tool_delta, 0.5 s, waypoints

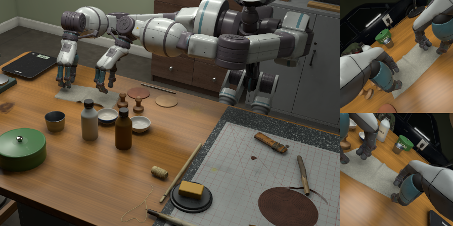R -367 895 1598, -1 100 -4, -23 -4 -97, 30, tips 22 33 153, 30 82 154, 6 84 154. L -205 876 1545, -2 100 -4, 52 4 85, 31, tips 22 -33 153, 30 -84 155, 6 -84 155. Camera 1840, 3 54 84, 100 -6 0

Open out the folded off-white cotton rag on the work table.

R500502504500500500493t500505500i500496500m500496500 L500500500500500500490t500497500i500504500m500504500
